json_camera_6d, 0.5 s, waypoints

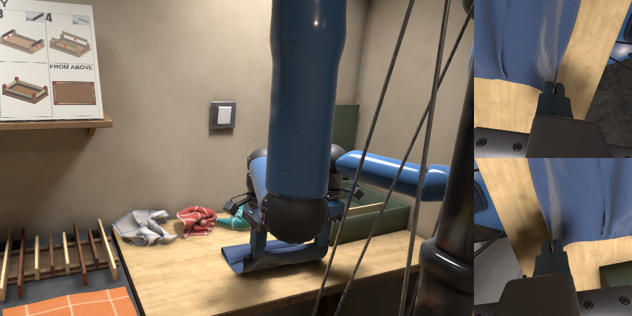R 221 218 1052, -6 96 27, -42 -27 87, 3. L 50 228 976, -5 96 26, 42 26 -87, 3. Base. Camera 549, 5 -96 -26
{"right": {"position": [0.221, 0.218, 1.052], "rotation": [-0.907, 0.060, -0.417, -0.417, -0.266, 0.869], "gripper": 0.003}, "left": {"position": [0.050, 0.228, 0.976], "rotation": [0.908, -0.062, 0.414, 0.415, 0.263, -0.871], "gripper": 0.003}, "base": [0.000, 0.000, 0.000]}

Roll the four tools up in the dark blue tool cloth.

{"right": {"position": [0.187, 0.153, 1.117], "rotation": [-0.907, 0.063, -0.417, -0.418, -0.264, 0.869], "gripper": 0.000}, "left": {"position": [0.016, 0.164, 1.041], "rotation": [0.908, -0.060, 0.414, 0.415, 0.261, -0.872], "gripper": 0.000}, "base": [0.000, 0.000, 0.000]}
